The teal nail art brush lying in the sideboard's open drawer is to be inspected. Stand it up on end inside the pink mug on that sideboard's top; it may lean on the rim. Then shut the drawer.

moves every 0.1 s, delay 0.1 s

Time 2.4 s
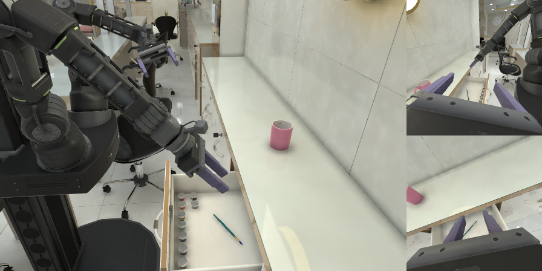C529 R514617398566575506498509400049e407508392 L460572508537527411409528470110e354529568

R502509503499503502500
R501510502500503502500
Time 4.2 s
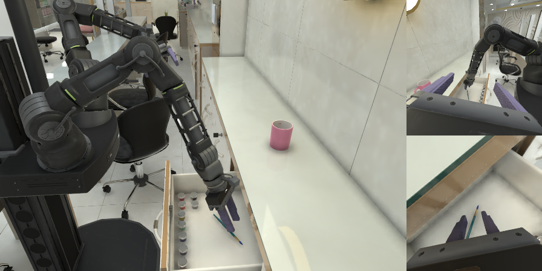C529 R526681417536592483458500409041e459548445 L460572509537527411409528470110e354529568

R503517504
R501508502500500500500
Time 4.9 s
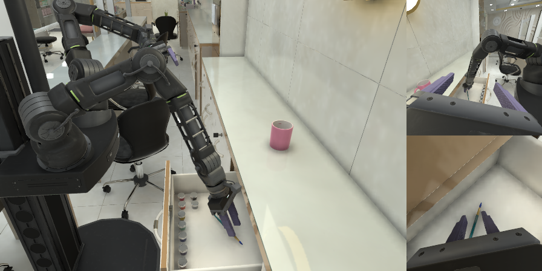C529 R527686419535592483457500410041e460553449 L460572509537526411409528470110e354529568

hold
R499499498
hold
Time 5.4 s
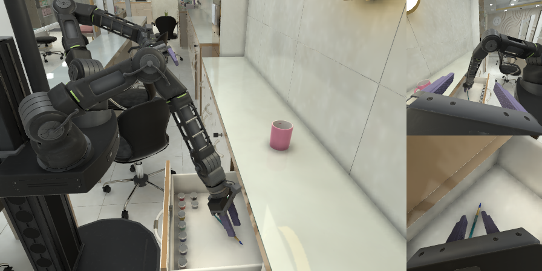C529 R527686418535592483457500410041e460553448 L460572509537527411409528470110e354529568

R498504499501501500500
R497509498501502500500
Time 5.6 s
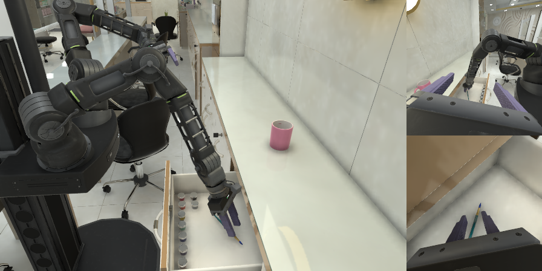C529 R527686418535592483457500410041e460553448 L460572509537526411409528470110e354529568

R497509498
R498508499
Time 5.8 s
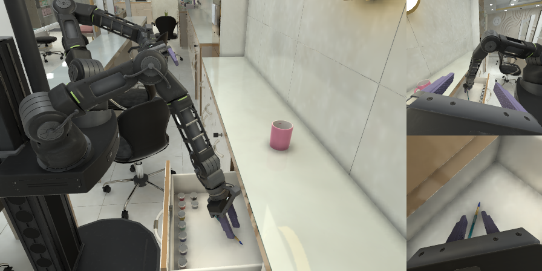C529 R526689418535592483455500411041e461554447 L460572509537527411409528470110e354529568

R499506500
R499505499
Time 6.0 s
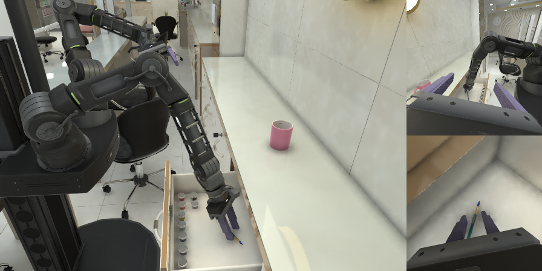C529 R526690418535592483455500411041e462554445 L460572509537527411409528470110e354529568

hold
hold
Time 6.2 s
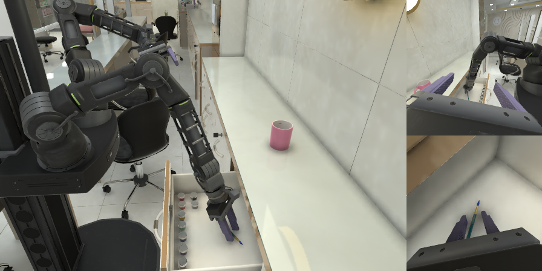C529 R526691418535592483455500411041e463555444 L460572509537527411409528470110e354529568

R500500499500500500460
hold
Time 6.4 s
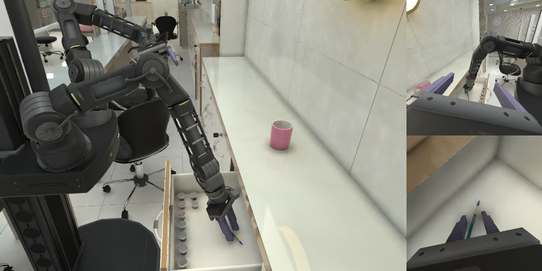C529 R526691418535592483455500411041e463555444 L460572509537526411409528470110e354529568

hold
hold
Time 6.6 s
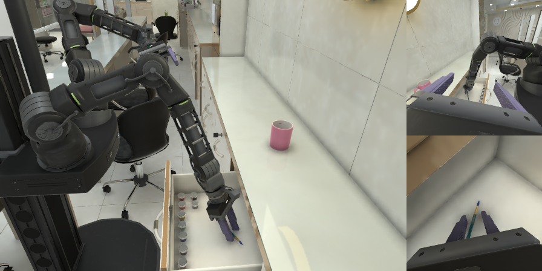C529 R526691418535592483455500411041e462555445 L460572509537526411409528470110e354529568

hold
hold
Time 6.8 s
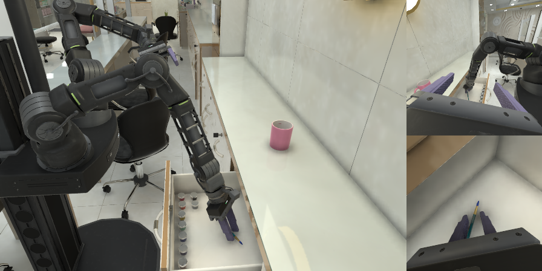C529 R526691418535592482455500411029e462555445 L460572509537527411409528470110e354529568

hold
hold
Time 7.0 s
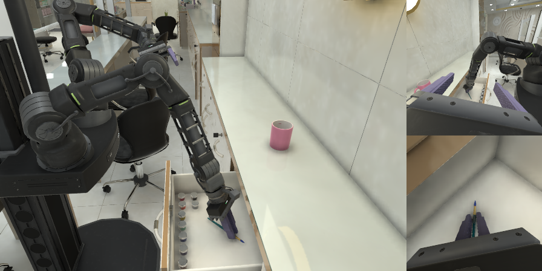C529 R526691418535592483455500411011e462555445 L460572509537527411409528470110e354529568

R499500500
hold
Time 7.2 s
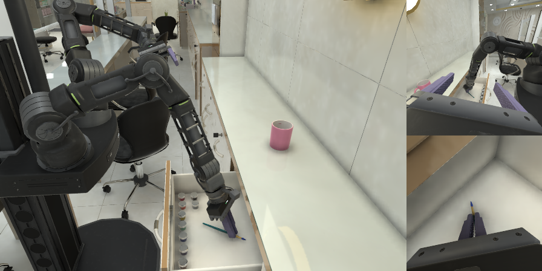C529 R526691418535592483455500411007e462555445 L460572509537527411409528470110e354529568

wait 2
R499491500
R497480500500500499500
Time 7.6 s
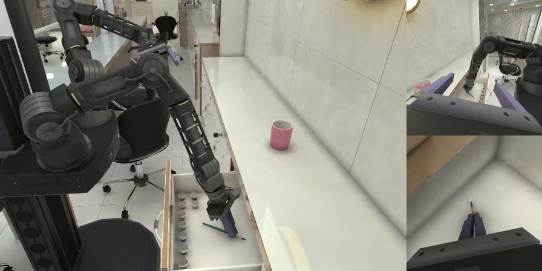C529 R526691418535592483455500411007e462554445 L460572509537527411409528470110e354529568

R493467499500499497500
R486459498500497496500
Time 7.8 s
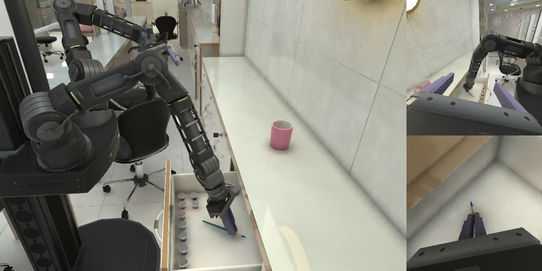C529 R526687418535592483455500411006e461552445 L460572509537526411409528470110e354529568

R481454497500496494500e483450442
R480451498500495492500e475454446
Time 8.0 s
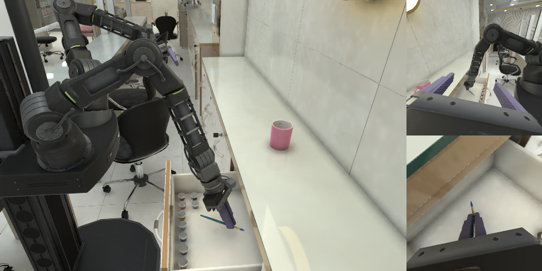C529 R523678418539591483457502410006e459541435 L460572509537526411409528470110e354529568

R483448502499493490500e470459458
R488447505499493489500e466464469
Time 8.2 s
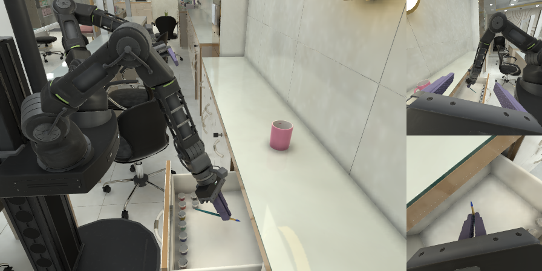C529 R519667418545588485461504408006e453531422 L460572509537526411409528470110e354529568

R497447510500492487500e466471476
R506448514500491485500
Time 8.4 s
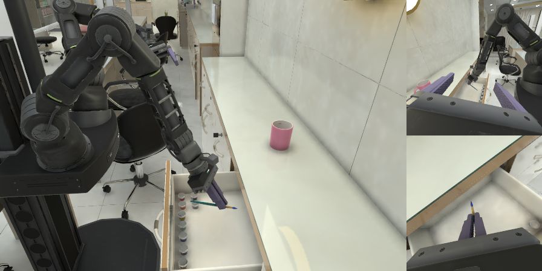C529 R516656419553584487466506406006e446522415 L460572509537526411409528470110e354529568

R515449518499491484500
R522451521499490484500
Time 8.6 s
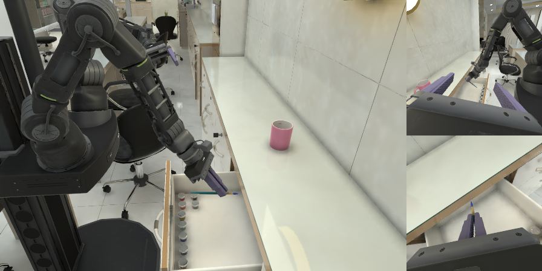C529 R518642423565576491475510404006e436515409 L460572509537526411409528470110e354529568

R527453523499490484500
R529454523499490484500
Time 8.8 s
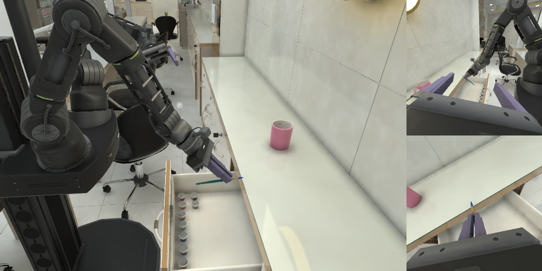C529 R522634427572569495482511402006e434514408 L460572509537526411409528470110e354529568

R529455524500490484500
R529456525500490484500
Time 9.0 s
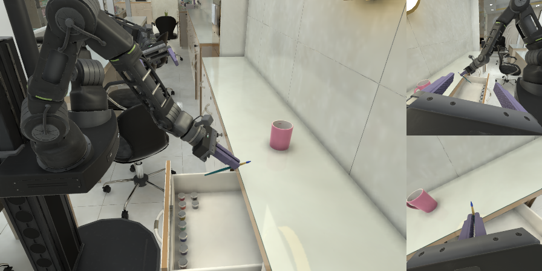C529 R530621433581558501493512401006e432513407 L460572509537526411409528470110e354529568

R530458526499490484500
R531461528499491485500e507503506
